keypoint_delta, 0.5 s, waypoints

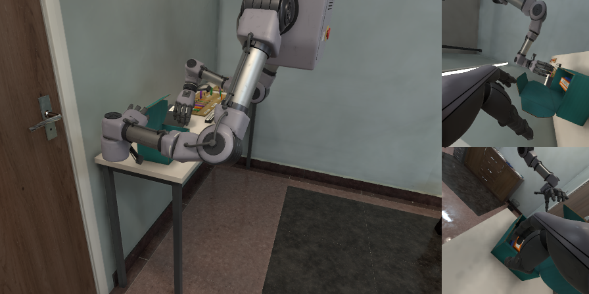R -125 525 1271, -10 98 -15, -13 -16 -98, 38, tips 15 19 124, 23 72 125, 5 72 125, -13 70 122, -33 70 109. L -275 437 977, -33 48 81, -49 64 -58, 96, tips 15 11 123, 26 -105 125, 5 -106 125, -16 -105 122, -39 -99 105. Base. Camera 624, 2 45 89, 100 -5 0

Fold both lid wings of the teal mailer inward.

R545491561440490555432481476t500479500i502521500m500522500r498524500l495522499 L494506491472498458471542483t500501500i500499500m500499500r500499500l500498499 B500501500
